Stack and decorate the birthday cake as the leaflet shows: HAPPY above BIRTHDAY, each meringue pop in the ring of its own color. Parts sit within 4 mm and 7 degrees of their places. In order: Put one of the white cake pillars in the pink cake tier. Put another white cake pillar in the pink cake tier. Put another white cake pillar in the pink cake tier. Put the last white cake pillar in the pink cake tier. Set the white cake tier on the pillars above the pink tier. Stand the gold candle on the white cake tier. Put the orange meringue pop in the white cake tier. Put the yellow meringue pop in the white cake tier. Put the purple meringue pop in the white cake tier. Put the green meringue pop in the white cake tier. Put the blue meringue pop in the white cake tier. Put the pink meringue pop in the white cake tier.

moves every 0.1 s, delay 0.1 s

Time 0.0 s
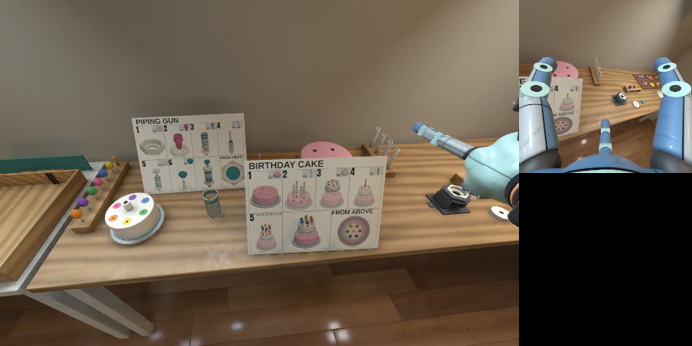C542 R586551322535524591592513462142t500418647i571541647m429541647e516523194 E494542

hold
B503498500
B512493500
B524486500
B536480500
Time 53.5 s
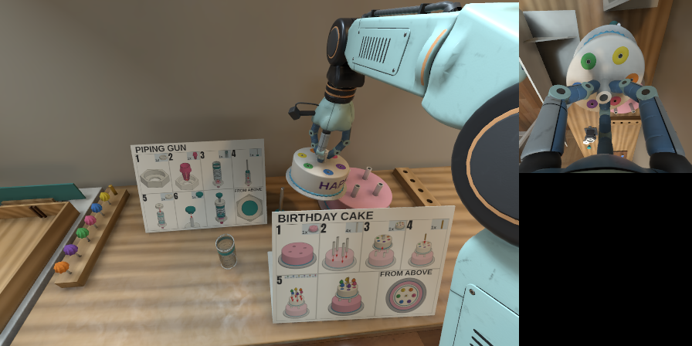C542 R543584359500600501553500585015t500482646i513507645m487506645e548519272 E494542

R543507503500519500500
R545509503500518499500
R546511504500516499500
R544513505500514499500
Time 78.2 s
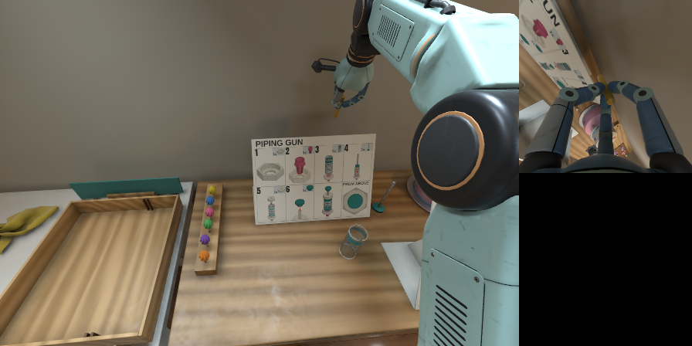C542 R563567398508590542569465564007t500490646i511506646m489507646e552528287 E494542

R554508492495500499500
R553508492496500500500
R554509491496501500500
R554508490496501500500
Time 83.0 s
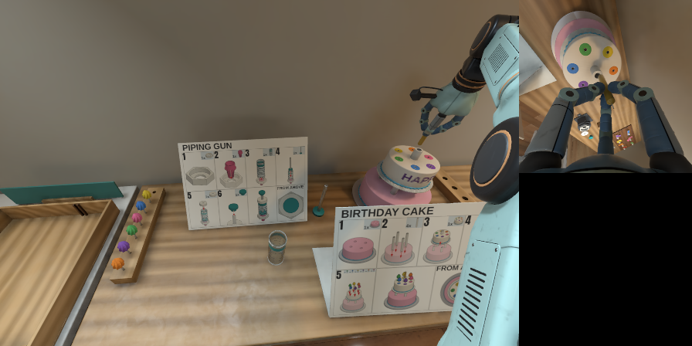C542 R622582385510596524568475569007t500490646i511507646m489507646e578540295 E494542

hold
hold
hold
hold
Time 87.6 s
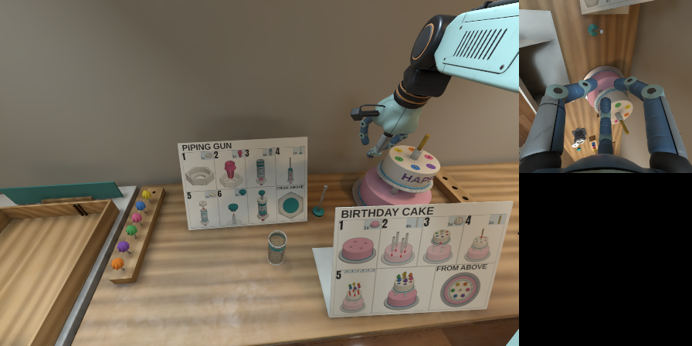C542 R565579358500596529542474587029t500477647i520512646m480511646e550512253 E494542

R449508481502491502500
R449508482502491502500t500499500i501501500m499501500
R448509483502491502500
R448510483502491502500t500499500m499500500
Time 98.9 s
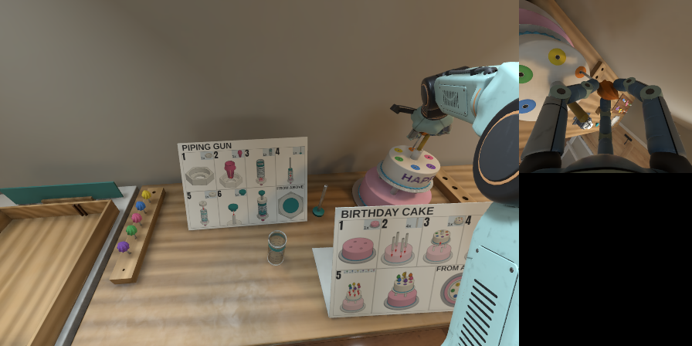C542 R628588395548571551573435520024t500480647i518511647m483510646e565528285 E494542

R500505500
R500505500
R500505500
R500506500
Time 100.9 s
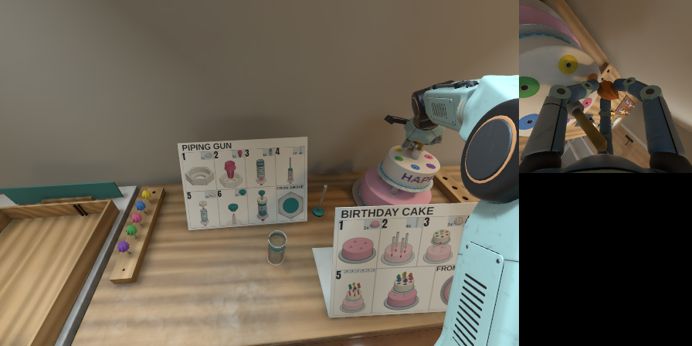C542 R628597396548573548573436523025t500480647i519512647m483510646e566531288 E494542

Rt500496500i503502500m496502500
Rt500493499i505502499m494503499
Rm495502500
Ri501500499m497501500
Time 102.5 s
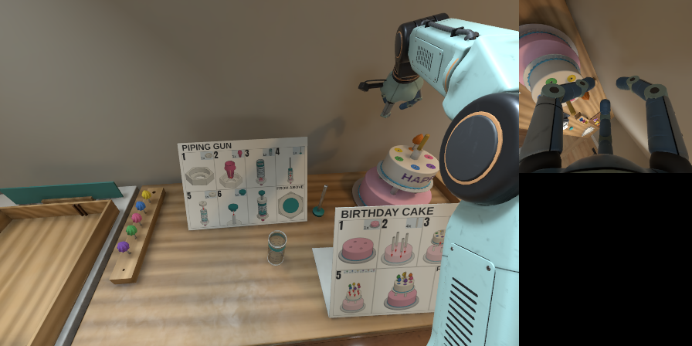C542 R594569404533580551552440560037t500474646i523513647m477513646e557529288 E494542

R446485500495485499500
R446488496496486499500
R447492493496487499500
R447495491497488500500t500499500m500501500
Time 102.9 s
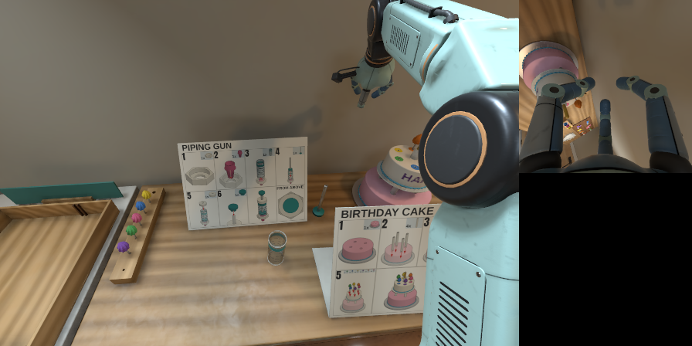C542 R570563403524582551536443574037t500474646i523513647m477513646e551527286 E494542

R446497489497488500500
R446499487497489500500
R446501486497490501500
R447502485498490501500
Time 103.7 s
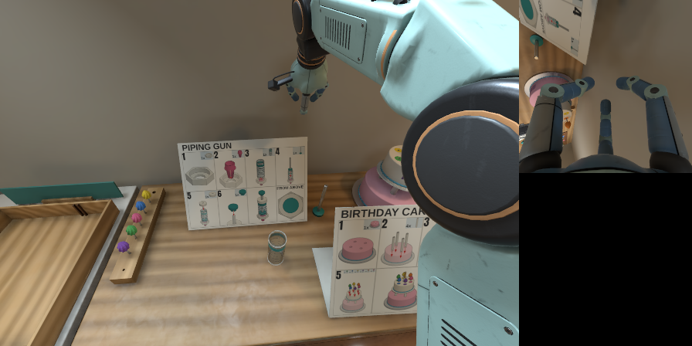C542 R523564391508586551510449585037t500473646i523513647m477514646e540522276 E494542

R448508482498490501500
R448509482499491501500
R448509482499491501500
R448511482499490501500
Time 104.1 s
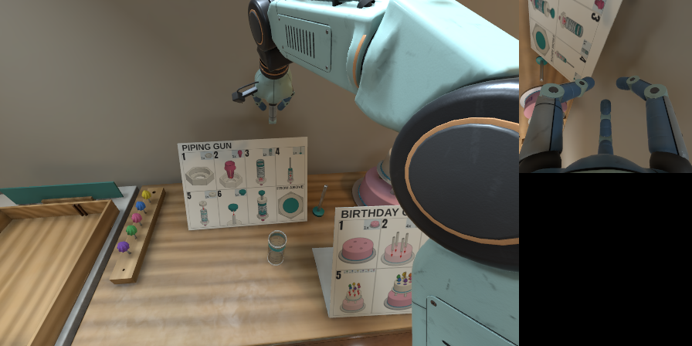C542 R500567383501587550498450587037t500473646i523513647m477514646e535521273 E494542

R449511483499490501500
R450512483499490501500
R450513483499490502500
R449514483500489502500
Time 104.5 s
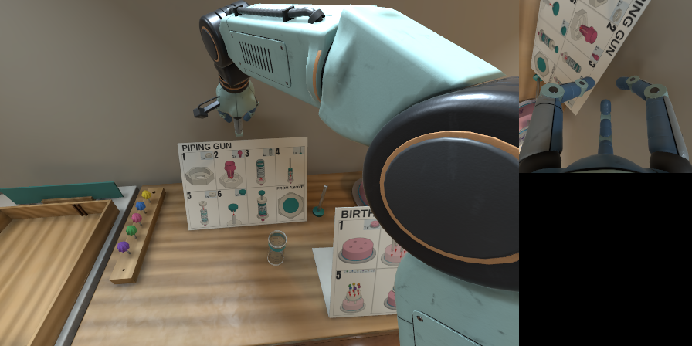C542 R477572375493587548486451586037t500473646i523513647m477514646e529522273 E494542

R450514484500488501500
R449515485501488501500
R449516487501488502500
R450518488501487502500
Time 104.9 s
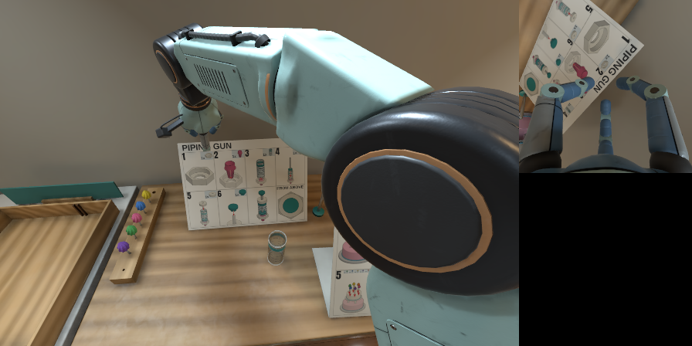C542 R455579368484587547472450582037t500473646i523513647m477514646e522525274 E494542

R450521489502486502500
R451523491503485502500
R452525494504485502500
R454528497504486502500
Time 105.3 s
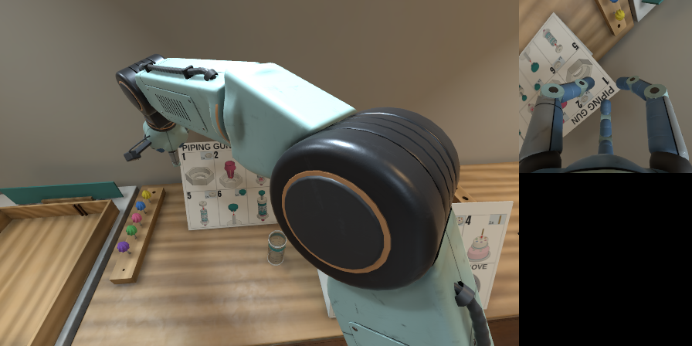C542 R433588363472585545456447573037t500473646i523513647m477514646e512531277 E494542

R456532500504486503500
R459537504504487503500
R463541507505489502500
R469543510504491502500
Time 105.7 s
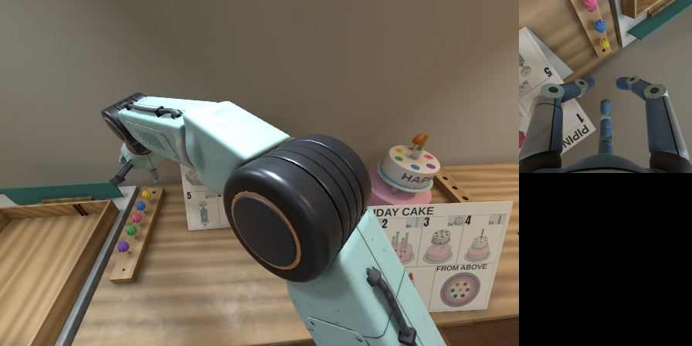C542 R413603364461581543445442560037t500473646i523513647m477514646e502542282 E494542

R473546513503493502500
R478545514502495501500
R483540513502497501500
R490528510
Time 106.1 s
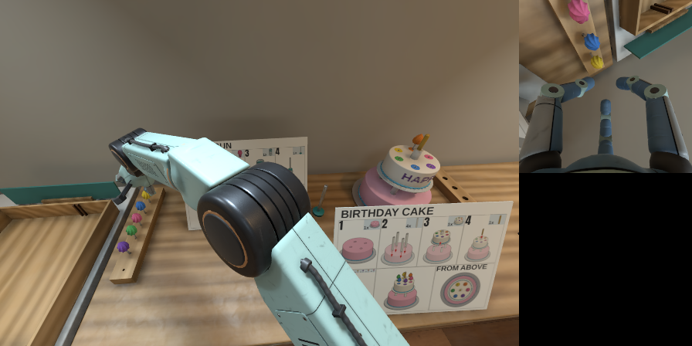C542 R402622368456580542440439552037t500473646i523513647m477514646e494556288 E494542

R496513505
hold
hold
hold
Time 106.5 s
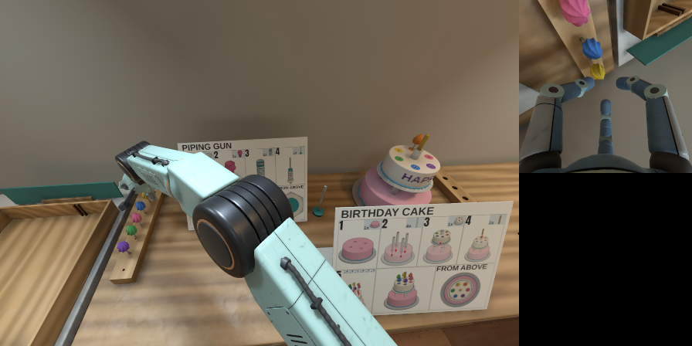C542 R400627370455579543440438551037t500473646i523513647m477514646e493559289 E494542

R499510502
R497520505
R495524507
R494523508500501499500
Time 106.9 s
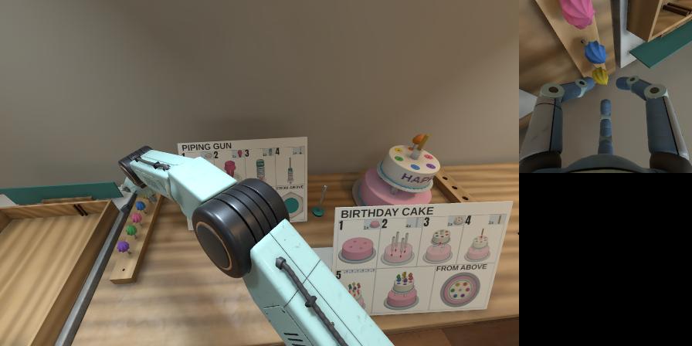C542 R399634372455579542440438551037t500473646i523513647m477514646e491564291 E494542

R494519508
R495515506501500500500
R497508503
R499502501
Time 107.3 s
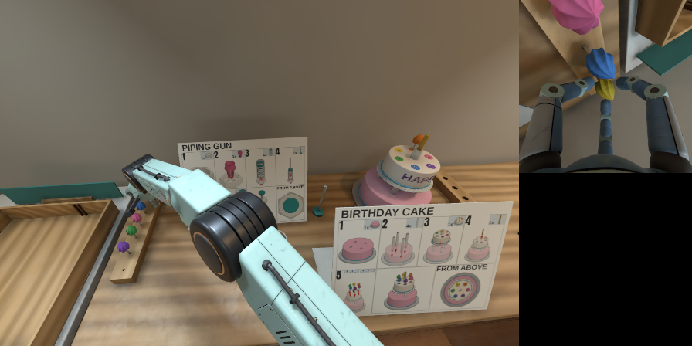C542 R397640375456579543440439551037t500473646i523513647m477514646e488572293 E494542

hold
Rt500505500i496497500m504497500
hold
Rt500505500i496497500
Rt500505500i496498500m504498500
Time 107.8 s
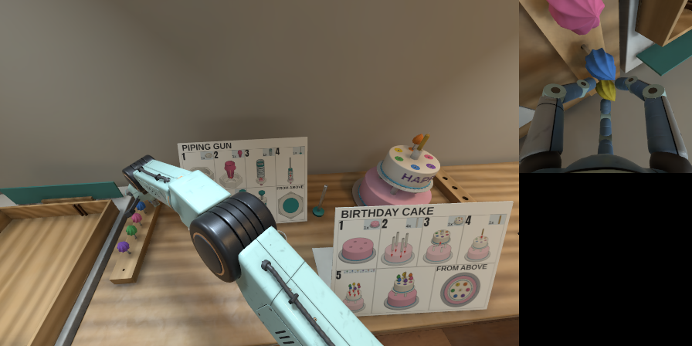C542 R396640375456579543440438551030t500477647i520511647m480512646e488571293 E494542

Rt500505500i496498500m504498500
Rt500499500i499500500m502499500
Rt500503498i494497497m505497497
Rt500508496i489494494m510494495
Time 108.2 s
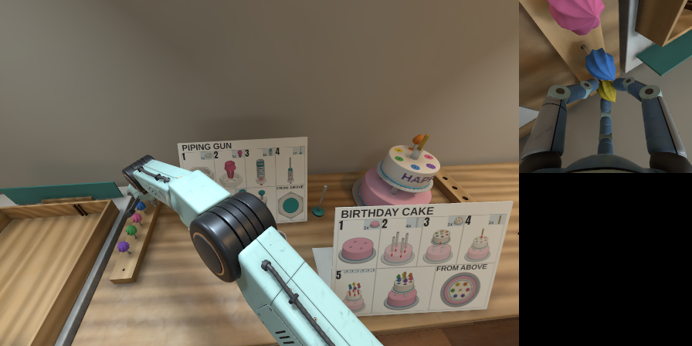C542 R396640375456579543440438551027t500479647i519511647m482511647e488571293 E494542

Rt500512495i486492492m513492493
Ri487492493
hold
hold
R500489500
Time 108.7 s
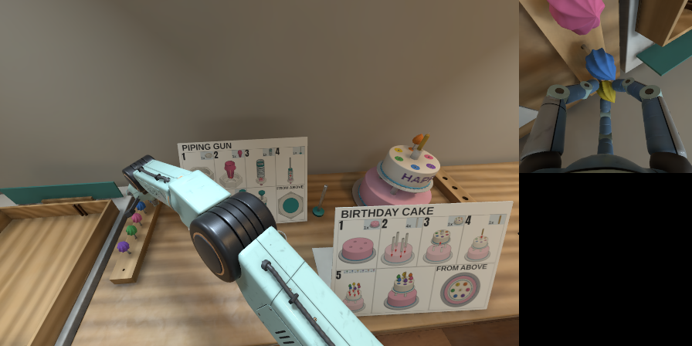C542 R396640375456579543440438551024t500480646i517510646m482510646e488571293 E494542

R500477500
R501468500
R503463499
R508457496499501500500
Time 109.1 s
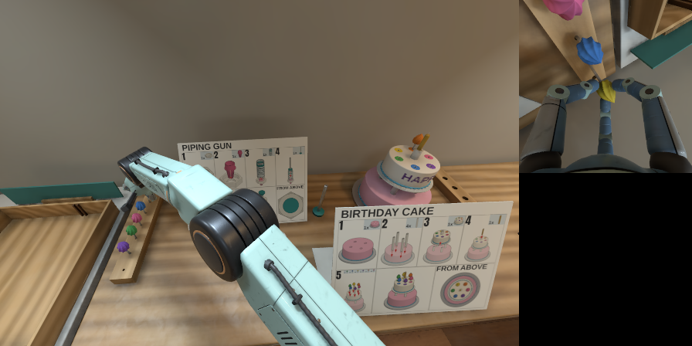C542 R397630375456579543440438551023t500480646i517510646m482510646e490566291 E494542

R515452493498502500500
R523454490498503499500
R530457488498504499500
R534461487498505499500
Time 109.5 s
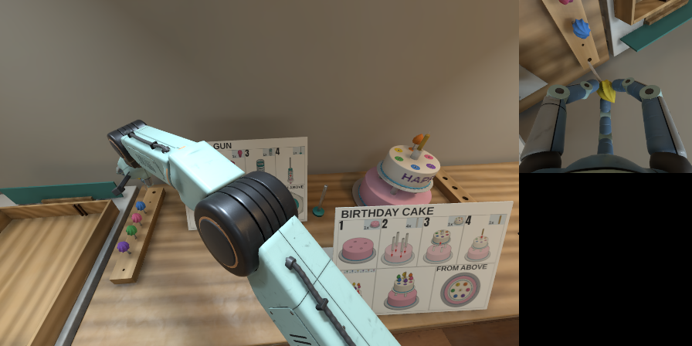C542 R405610371458580543442440554023t500480646i517510646m482510646e498550287 E494542

R538464488497505499500
R542468489497506498500
R545472490497506498500
R547475492497506498500
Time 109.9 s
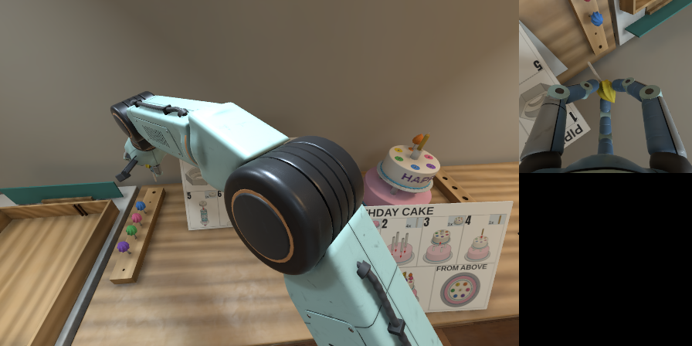C542 R422595366462581544446442561023t500480646i517510646m482510646e511534279 E494542

R548478494497506498500
R550481497497506498500
R551483499497506499500
R552486501498507499500
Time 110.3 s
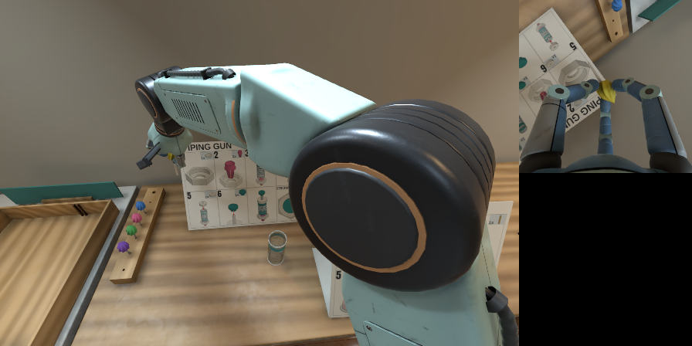C542 R444586364467584544450445567023t500480646i517510646m482510646e524524273 E494542

R553488504498507498500i488492494m513494494
R553490506498506498500t500503499i495497498m505498498
R550492508499506499500t500496505i505504506m495504506
R533495506499504499500i505504506m495503506
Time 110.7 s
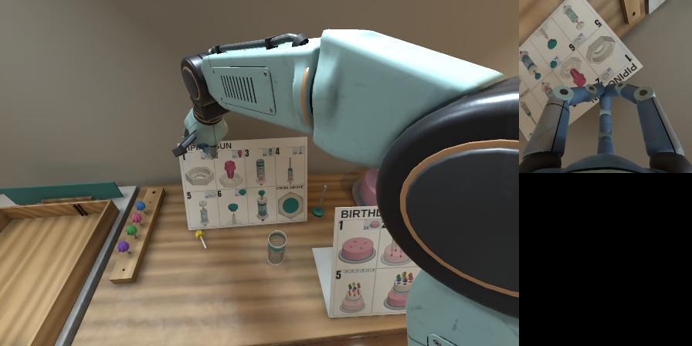C542 R467581366473585545456447573001t500490642i507503641m493504641e535518267 E494542

R510499502t500498503i503502504m497502504
Rt500504500i498499501m502499501
Rt500505500m504498500
Rt500505500i496498500m504498500
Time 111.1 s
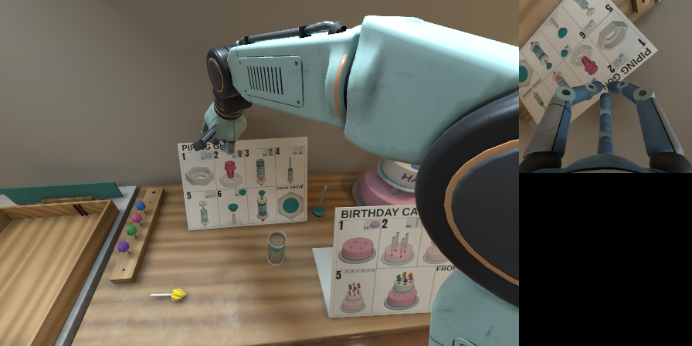C542 R472580367474586545458448574007t500489646i510505646m490506647e536518267 E494542

Rt500505500i496498500m504498500
Rt500505500i496498500m504497500
R500500500t500501499i499499499m501499499
Rt500505498i495497497m506496497
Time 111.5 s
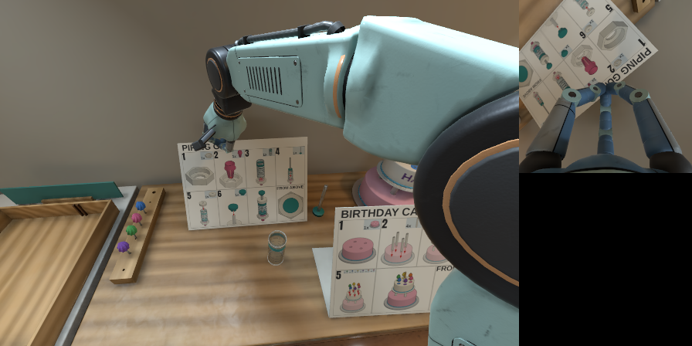C542 R472580367474586545458448574000t500493647i507504647m493504648e535518267 E494542

Ri494496497
hold
hold
hold
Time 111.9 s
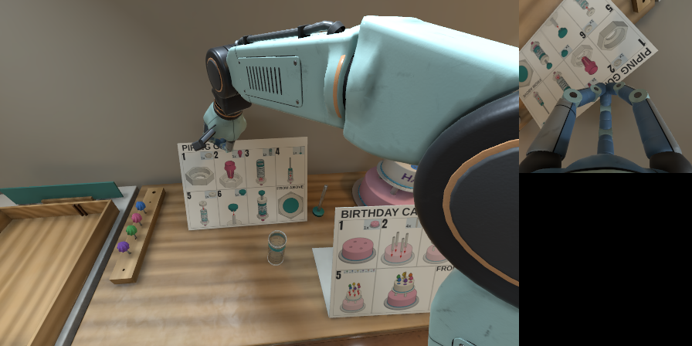C542 R472580367474586545458448574000t500493647i507504647m493504647e535518267 E494542

hold
hold
hold
hold
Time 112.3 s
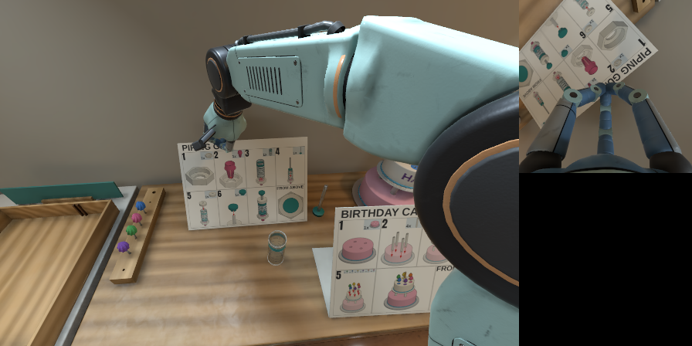C542 R472580367474586545458448574000t500493647i506504647m493504647e535518267 E494542

hold
hold
hold
hold
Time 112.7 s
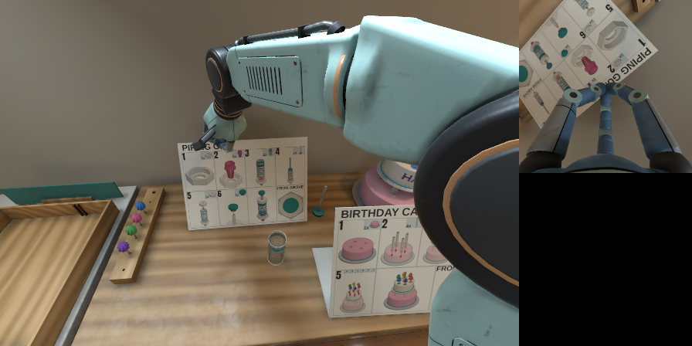C542 R472580367474586545458448574000t500493647i506504647m493504647e535518267 E494542

Ri495497497
hold
hold
hold
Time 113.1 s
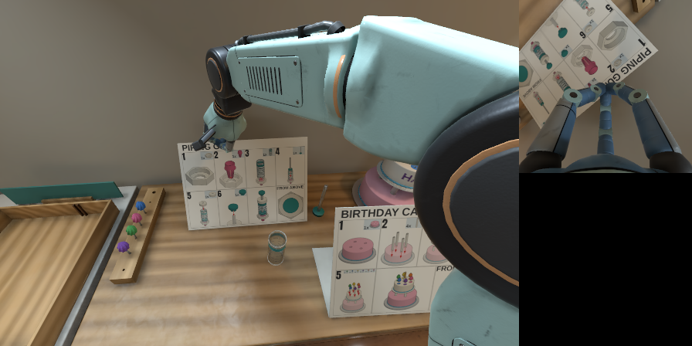C542 R472580367474586545458448574000t500493647i506504647m493504647e535518267 E494542

hold
hold
hold
Rt500504497
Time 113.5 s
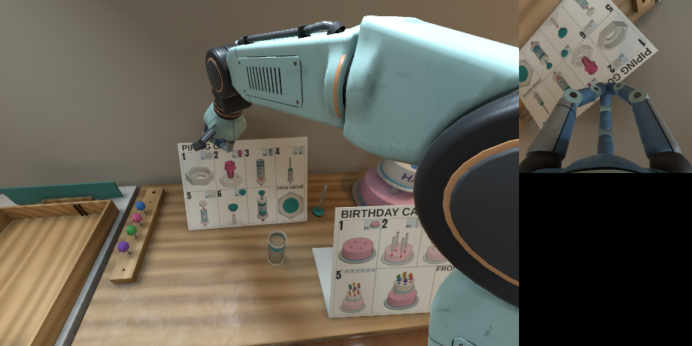C542 R472580367474586545458448574000t500493647i506504647m493504647e535518267 E494542

Ri495498497
hold
Rt500504498
Rm505497497
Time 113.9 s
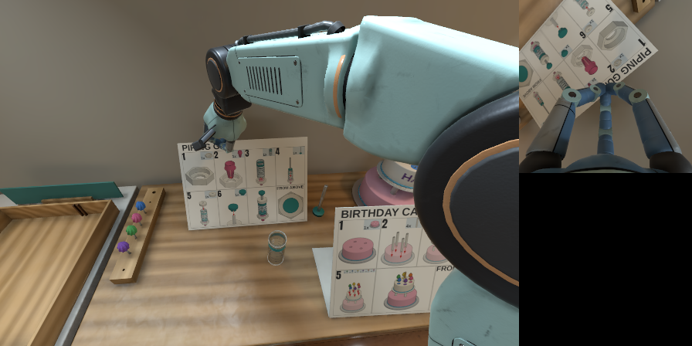C542 R472580367474586545458448574000t500493647i506504647m493504647e535518267 E494542

hold
hold
hold
hold
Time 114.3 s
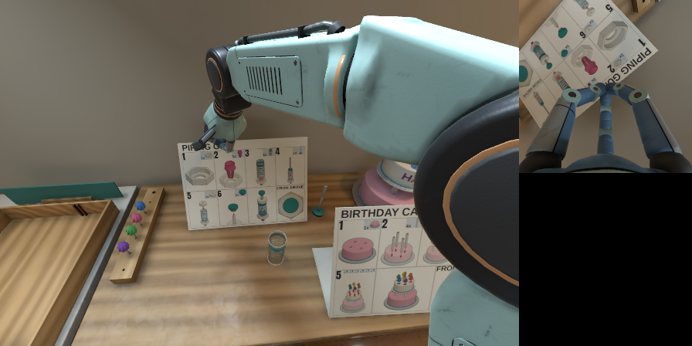C542 R472580367474586545458448574000t500493647i506504647m493504647e535518267 E494542

hold
hold
hold
hold
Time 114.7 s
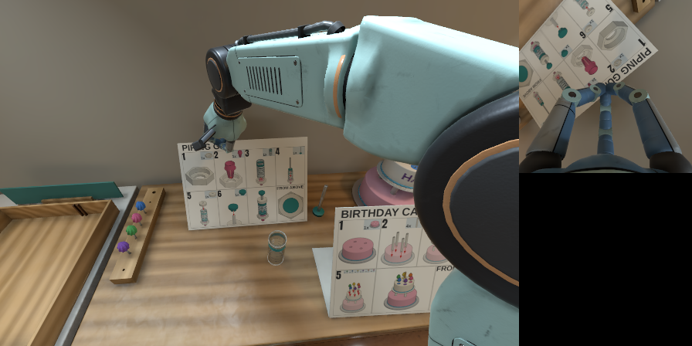C542 R472580367474586545458448574000t500493647i506504647m493504647e535518267 E494542

hold
hold
hold
hold
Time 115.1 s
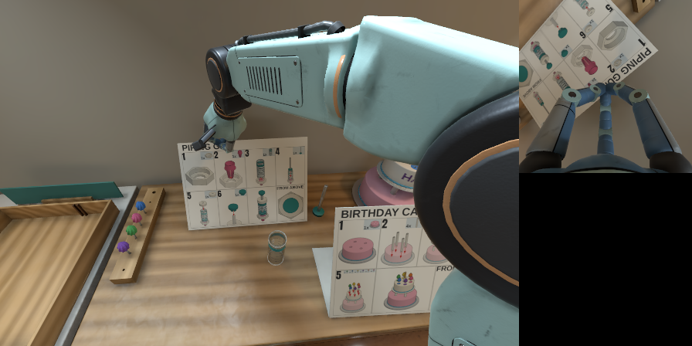C542 R472580367474586545458448574000t500493647i506504647m493504647e535518267 E494542

hold
hold
hold
hold
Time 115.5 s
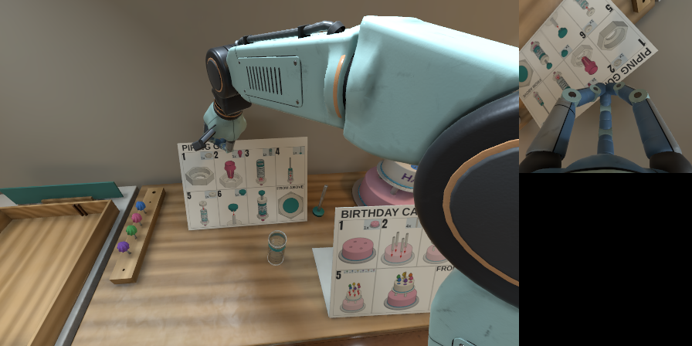C542 R472580367474586545458448574000t500493647i506504647m493504647e535518267 E494542

hold
hold
hold
hold
